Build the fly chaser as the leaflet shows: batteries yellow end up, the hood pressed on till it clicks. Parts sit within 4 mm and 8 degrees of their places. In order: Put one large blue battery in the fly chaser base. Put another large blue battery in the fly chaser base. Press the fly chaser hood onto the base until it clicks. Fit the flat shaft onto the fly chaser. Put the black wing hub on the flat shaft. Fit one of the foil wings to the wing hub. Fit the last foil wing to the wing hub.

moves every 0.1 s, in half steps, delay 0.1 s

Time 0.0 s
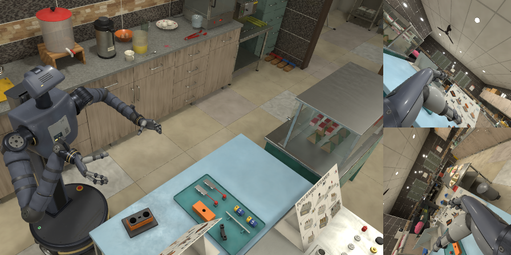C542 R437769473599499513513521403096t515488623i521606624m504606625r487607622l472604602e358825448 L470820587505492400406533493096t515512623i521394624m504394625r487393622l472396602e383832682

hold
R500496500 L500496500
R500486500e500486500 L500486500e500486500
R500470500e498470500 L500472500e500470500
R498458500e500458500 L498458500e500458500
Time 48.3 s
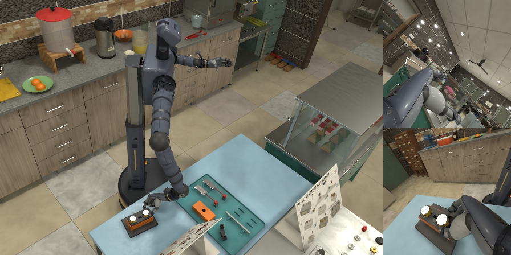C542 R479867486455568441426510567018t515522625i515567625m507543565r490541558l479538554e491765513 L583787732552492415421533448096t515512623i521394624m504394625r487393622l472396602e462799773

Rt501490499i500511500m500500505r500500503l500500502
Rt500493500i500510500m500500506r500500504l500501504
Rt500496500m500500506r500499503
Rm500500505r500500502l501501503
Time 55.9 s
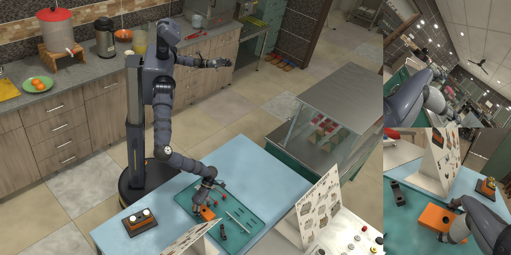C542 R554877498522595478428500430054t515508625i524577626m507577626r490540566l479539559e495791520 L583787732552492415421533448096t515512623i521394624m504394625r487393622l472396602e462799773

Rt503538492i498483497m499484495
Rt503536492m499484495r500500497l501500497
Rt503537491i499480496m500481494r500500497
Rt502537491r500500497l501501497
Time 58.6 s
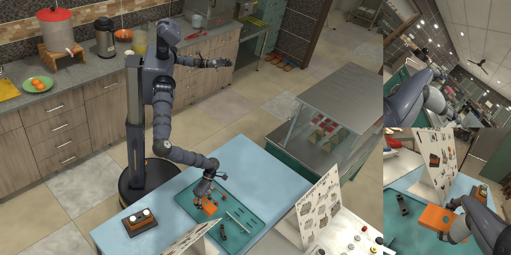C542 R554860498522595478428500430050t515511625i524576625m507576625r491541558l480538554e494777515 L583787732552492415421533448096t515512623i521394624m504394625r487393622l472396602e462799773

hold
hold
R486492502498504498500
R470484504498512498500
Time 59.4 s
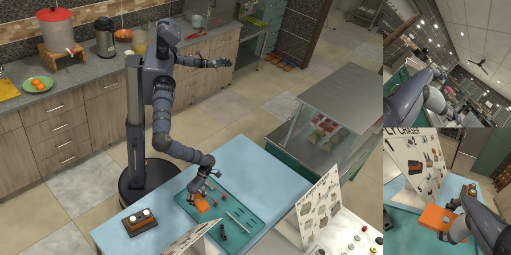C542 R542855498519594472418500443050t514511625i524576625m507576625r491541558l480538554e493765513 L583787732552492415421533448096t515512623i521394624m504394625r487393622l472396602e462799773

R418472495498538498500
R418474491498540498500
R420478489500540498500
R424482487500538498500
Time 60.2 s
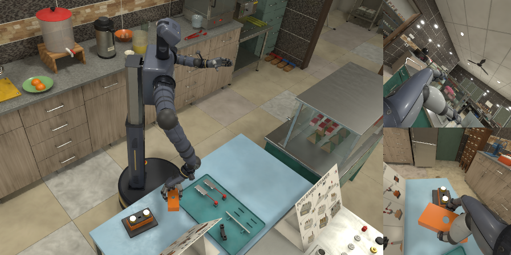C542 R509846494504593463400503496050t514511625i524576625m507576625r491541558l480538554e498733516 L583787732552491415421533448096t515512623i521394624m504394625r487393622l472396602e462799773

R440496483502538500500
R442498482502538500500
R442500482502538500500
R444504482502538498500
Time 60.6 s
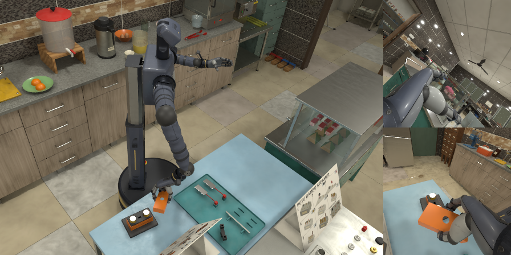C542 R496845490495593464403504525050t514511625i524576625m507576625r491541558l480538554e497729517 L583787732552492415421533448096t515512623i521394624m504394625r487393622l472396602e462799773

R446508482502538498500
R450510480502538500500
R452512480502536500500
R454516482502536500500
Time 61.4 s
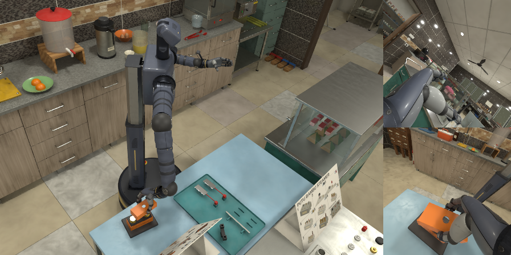C542 R474853481477594476435503576050t514511625i524576625m507576625r491541558l480538554e492741514 L583787732552492415421533449096t515512623i521394624m504394625r487393622l472396602e462799773

R480524488502526502500
R486518490502518500500
R492510494500510500500
R498504500500504500500
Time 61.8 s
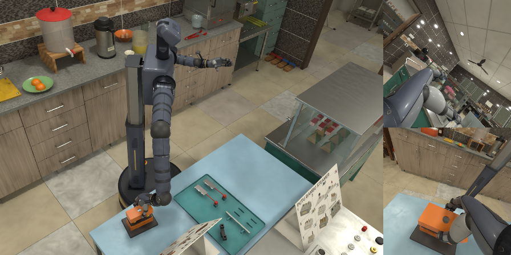C542 R470857479474595481446502584050t514511625i524576625m507576625r491541558l480538554e492748513 L583787732552492415421533449096t515512623i521394624m504394625r487393622l472396602e462799773

hold
hold
hold
R500502500
R500504500
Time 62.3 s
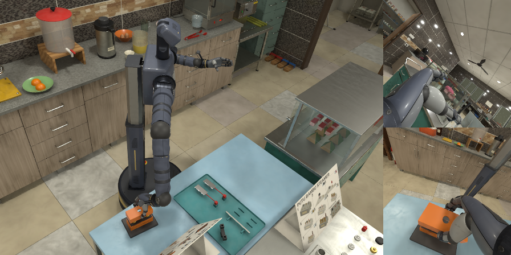C542 R470857479473595481447502585050t514511625i524576625m507576625r491541558l480538554e491749513 L583787732552492415421533448096t515512623i521394624m504394625r487393622l472396602e462799773

R500508502
R500510502
R500510502
R500510500
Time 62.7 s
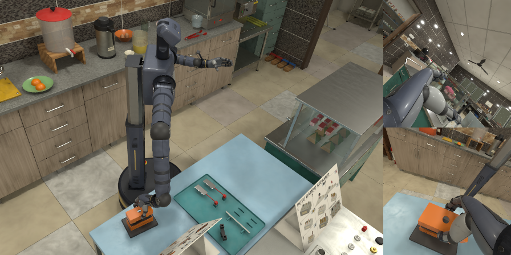C542 R470859480473595481447502585050t514511625i524576625m507576625r491541558l480538554e491750512 L583787732552492415421533448096t515512623i521394624m504394625r487393622l472396602e462799773

R500510500
R500510500
R500510500
R500512500
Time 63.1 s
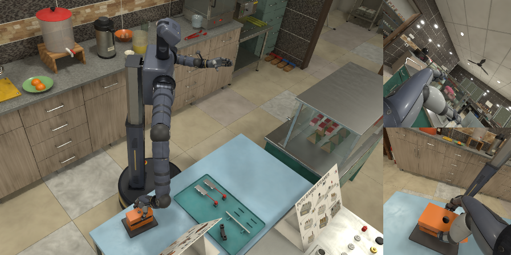C542 R470861479473595481447502585050t514511625i524576625m507576625r491541558l480538554e491752512 L583787732552492415421533448096t515512623i521394624m504394625r487393622l472396602e462799773

R500512502
R502510502
R502510500
R500510500
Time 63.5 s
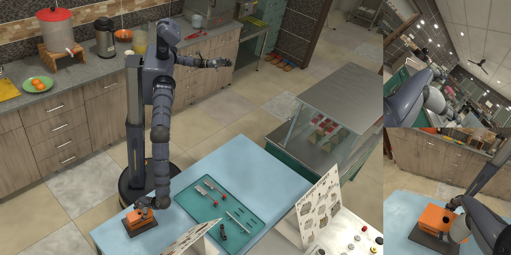C542 R470864480473595481447502585050t514511625i524576625m507576625r491541558l480538554e491755512 L583787732552492415421533448096t515512623i521394624m504394625r487393622l472396602e462799773

R500510500
R500510500
R500510500
R500508500
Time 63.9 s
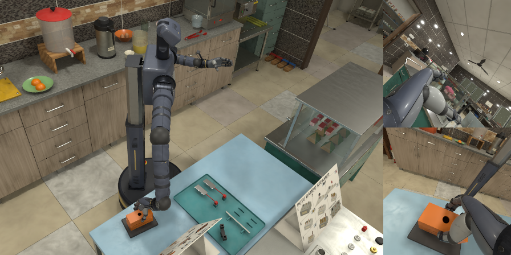C542 R470866480473595482447502585050t514511625i524576625m507576625r491541558l480538554e491757512 L583787732552492415421533448096t515512623i521394624m504394625r487393622l472396602e462799773

hold
hold
hold
R500508500
R500514500
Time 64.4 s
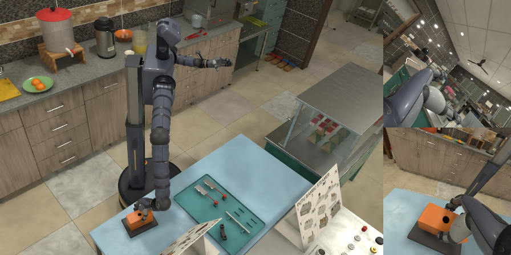C542 R470867480473595481447501585050t514511625i525576625m507576625r491541558l480538554e491758512 L583787732552492415421533448096t515512623i521394624m504394625r487393622l472396602e462799773

R500520500
R500524500
R500528500
R500532500
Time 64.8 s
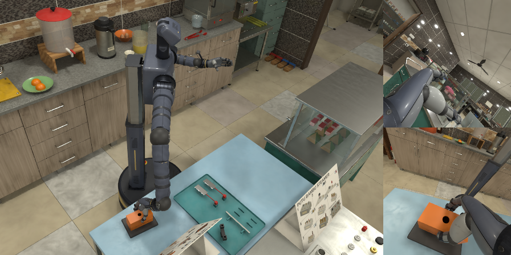C542 R470867480473594481447502585050t515511624i525575625m507576625r491541558l480538554e491759512 L583787733552491415421533448096t515512623i521394624m504394625r487393622l472396602e462799773

R502534500
R502536498
hold
R500532498
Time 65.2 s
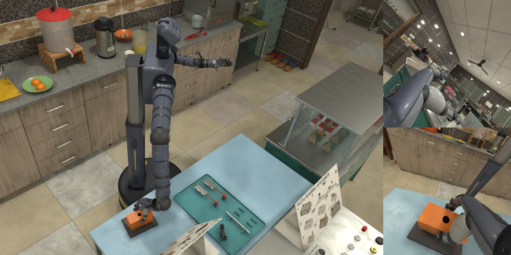C542 R470868480472594480447502585050t515510624i525575625m508575624r491541558l480538554e491760512 L583788733552491415421533448096t515512623i521394624m504394625r487393622l472396602e462799773

R500524498
R500516498
R500508498
R500500500
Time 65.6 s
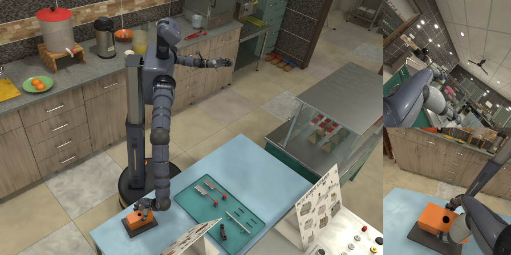C542 R470867480473594481447502585050t515510624i525575625m508575624r491541558l480538554e491760512 L583787732552491415421533448096t515512623i521394624m504394625r487393622l472396602e462799773

R500496500
R500494500
hold
hold
R500494500t501520498i499490499m499490498l500500501
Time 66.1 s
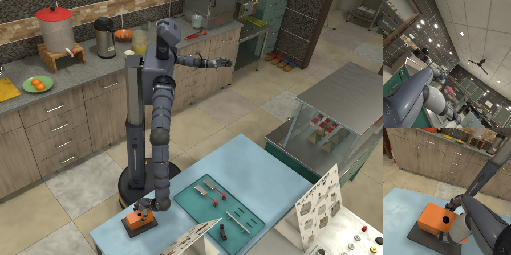C542 R470867480473595482447501585050t514510624i524575625m507576625r491541558l480538554e491758512 L583787732552492415421533448096t515512623i521394624m504394625r487393622l472396602e462799773

R502492500t501500500i501500500m500499500l500500501
Rt500499500i500501500m500501500l501500500
Rt500498500i500503500m500502500l501500500
R500496500t500497500i500503500m500503500
Rt500494500i500509500m500508500r500500502l500500501
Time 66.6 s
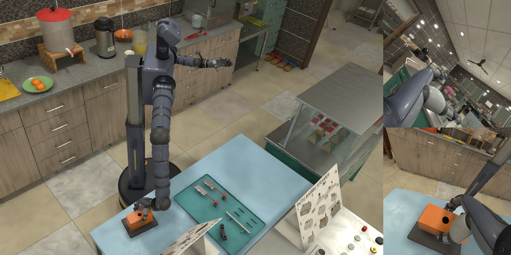C542 R470866480473595481447502585056t514508624i525578626m507579625r491541558l480538554e491757512 L583787732552492415421533448096t515512623i521394624m504394625r487393622l472396602e462799773

Rt501493500i499512500m500512500r500499504l500500503
Rt501496500
Rm499505500r499500505
R500498502t500501500l500501503
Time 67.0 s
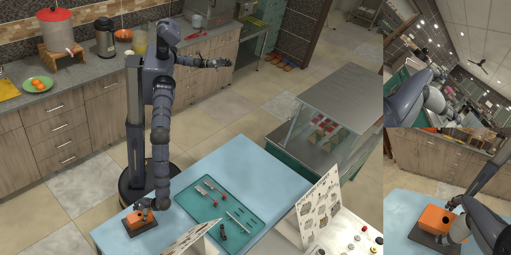C542 R470866479473595481447502585074t515502625i524590626m507590625r491540561l479538557e491757512 L583787732552492415421533448096t515512623i521394624m504394625r487393622l472396602e462799773

R500488502r500501503
R502478500r500500502l500501502
R510472498500496500500
R522470500500492500500
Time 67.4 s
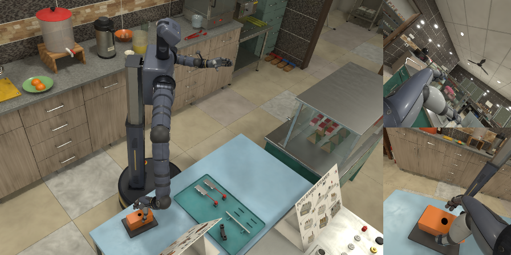C542 R471862480474595481446502584073t515502625i524591626m506591626r490540565l479539559e491753512 L583787732552492415421533448096t515512623i521394624m504394625r487393622l472396602e462799773

R540470500498484500500
R558476504498478500500
R576484509498472500500
R586490511496466500500
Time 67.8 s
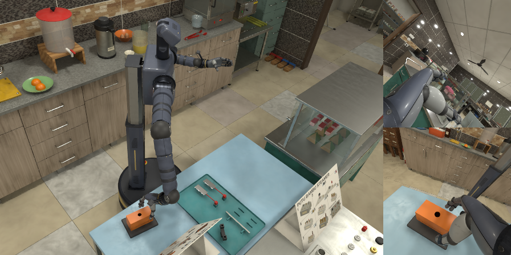C542 R481857480476594477436502576073t515502625i524591626m506591626r490540566l479539559e492748513 L583787732552492415421533448096t515512623i521394624m504394625r487393622l472396602e462799773

R590494513496464502500
R592496515496464502500
R592498519496464502500
R592498519498462500500
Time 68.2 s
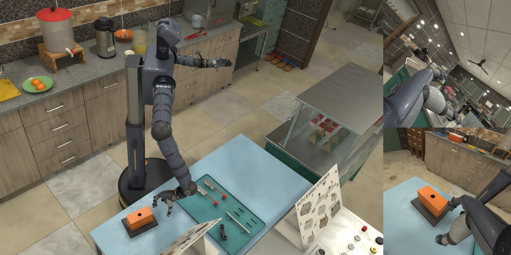C542 R503855483483593468416503553073t515502625i524591626m506591626r490540566l479539559e493750512 L583787732552492415421533448096t515512623i521394624m504394625r487393622l472396602e462799773

R592500519498462500500
R590500517496464502500
R590500517496464502500
R590502517498464502500
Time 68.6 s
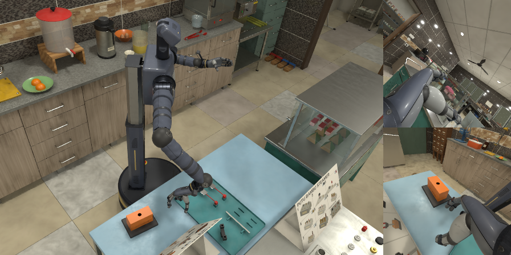C542 R521855486491593463405503531073t515503625i524591626m506591626r490540566l479539559e494758512 L583787732552492415421533448096t515512623i521394624m504394625r487393622l472396602e462799773

R590504517498462502500
R590504515498462502500
R592504515498464500500
R590506515498464500500
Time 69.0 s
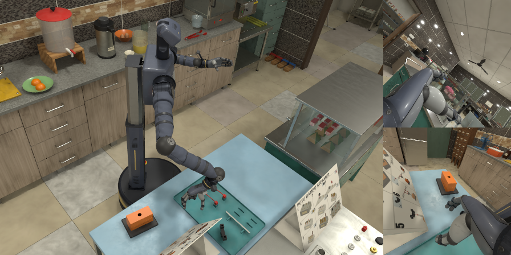C542 R544856490502592462400502501073t515503625i524591626m506591626r490540566l479539559e500776516 L583787732552492415421533448096t515512623i521394624m504394625r487393622l472396602e462799773

R590508513498462502500
R590510509498462502500
R590512509498462500500
R588514507500462500500
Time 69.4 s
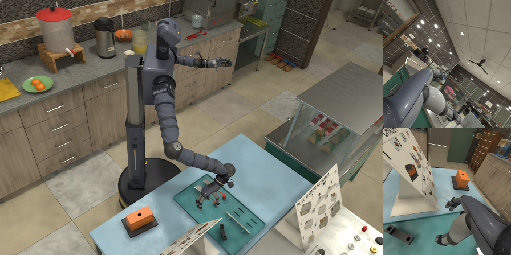C542 R561857492510592462403501477073t515502625i524591626m506591626r490540566l479539559e508784520 L583787732552492415421533448096t515512623i521394624m504394625r487393622l472396602e462799773

R588516503500464502500
R588520499500464502500
R584526495500464500500
R576528489500466498500
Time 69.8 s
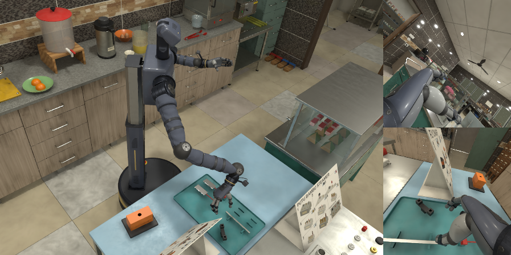C542 R581861493518593467413499451073t515502625i524591626m506591626r490540566l479539559e519790526 L583787732552492415421533448096t515512623i521394624m504394625r487393622l472396602e462799773

R562528485502470498500
R550526484502474500500
R534522486500480500500
R522518488500486498500
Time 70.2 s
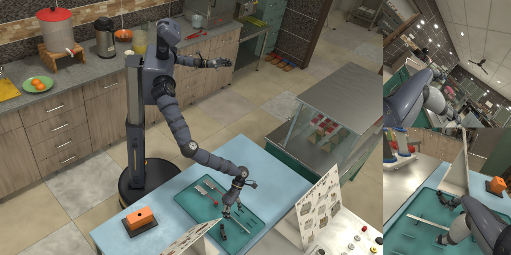C542 R595867490525593472426500433073t515503625i524591626m506591626r490540566l479539559e529794534 L583787732552492415421533448096t515512623i521394624m504394625r487393622l472396602e462799773

R510510492
R502502496500498500500
hold
hold
R500512500t500504500i500498500m500496500
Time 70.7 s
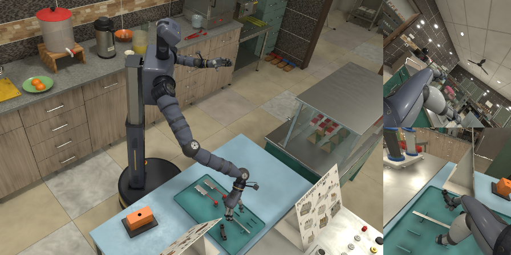C542 R596868489526593473428500431073t515503625i524591626m506591626r490540566l479539559e530794534 L583787732552492415421533448096t515512623i521394624m504394625r487393622l472396602e462799773

R500522500t500511500i500490500m500488500
R502528500t500511500i500490500m500488500e514502512
R504530498t500511500i500490500m500488500e518500516
R504528496t500510500i500489500e518508522
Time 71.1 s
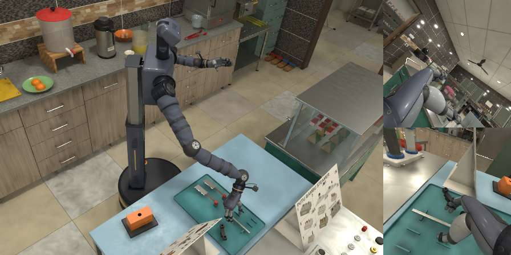C542 R597872489526593473428500431055t515511625i524582626m506581626r490540566l479539559e532795536 L583787732552492415421533448096t515512623i521394624m504394625r487393622l472396602e462799773

R502526498t500509500i500494500m500494500
R500518498t500502500i500494500m500495500
R502512498t500503500
Rt500507499i500493499m500496499l500500499
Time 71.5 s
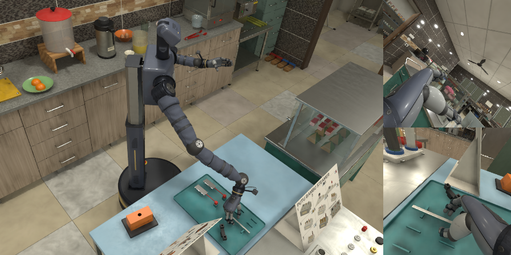C542 R597877488526593473428500431036t515521625i524573626m506572626r490540566l479539559e535797541 L583787732552492415421533448096t515512623i521394624m504394625r487393622l472396602e462799773

Rt500502500i500499500m500500499l500501500
Rm500501500
Ri500502500l500500501
Rt500504500i500494500m500497501
Rt500506500m500495500
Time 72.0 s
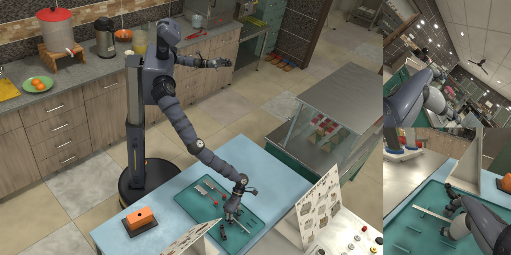C542 R597878488526593473428500431032t515523625i524570626m506570625r490540566l478539560e536797541 L583787732552492415421533448096t515512623i521394624m504394625r487393622l472396602e462799773

Rt500506500i500494500m500495500
Rt500505500i500493500m500494500
Rt500505500i500494500m500495500
Rt500505500i500493500m500494500
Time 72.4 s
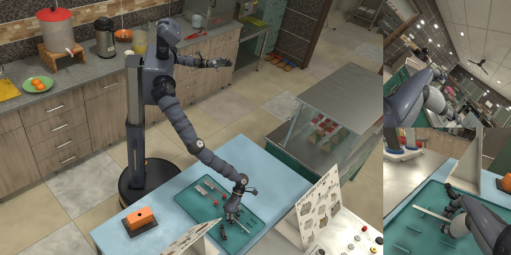C542 R597878488526593473428500431018t515530625i524562626m506565626r490540566l478539560e536797541 L583787732552492415421533448096t515512623i521394624m504394625r487393622l472396602e462799773

Rt500505500i500493500m500494500
Rt500505500i500493500m500494500
Rt500505499i500497499m500494499
Rt500500499m500494500
